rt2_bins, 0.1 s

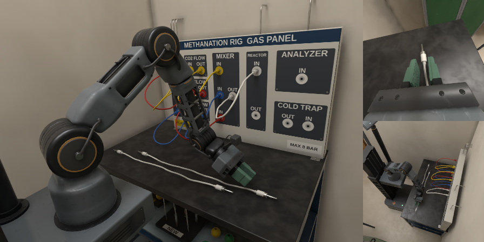R 428 -268 53, -5 -85 -53, -100 6 -1, 22. Base. Camera -157 -483 485, 74 57 -35, 58 -81 -10

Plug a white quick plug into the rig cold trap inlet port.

0 128 120 122 128 128 128 196 128 128 128
